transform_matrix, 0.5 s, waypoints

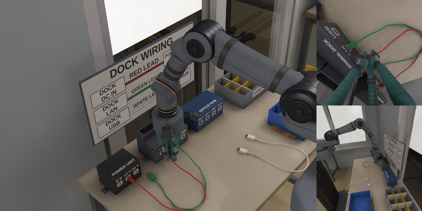R 632 36 48, 0 -1 -100, -99 -13 0, 15. Base. Camera -48 754 1039, 56 -56 -61, -74 -67 -7
matrix: 0.134 -0.991 0.005 0.632 -0.991 -0.134 -0.005 0.036 0.006 -0.004 -1.000 0.048; gripper: 0.015
base: 0.000 0.000 0.000

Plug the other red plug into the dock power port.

matrix: 0.128 -0.992 0.005 0.643 -0.992 -0.128 -0.005 0.035 0.006 -0.004 -1.000 0.048; gripper: 0.007
